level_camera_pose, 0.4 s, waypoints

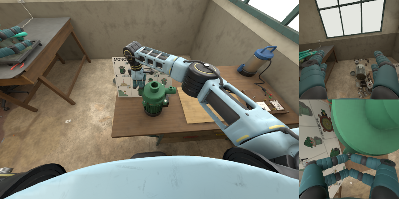R -53 482 404, 10 99 -8, -19 -6 -98, 3, tips 19 -9 109, 19 11 109, -19 6 109, -19 -6 109. L -455 148 320, -12 7 99, 98 14 11, 112, tips 19 66 131, 19 -66 131, -19 -66 131, -19 66 131. Base. Camera 675, 0 84 53, 100 0 0
R487620351510599492481494402003t500500500i500500500m500500500r500500500 L386537330488507599598514511112t500500500i500500500m500500500r500500500 B500500500

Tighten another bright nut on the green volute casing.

R488621353509599492428501430000t500504497i500491495m500494495r500506495
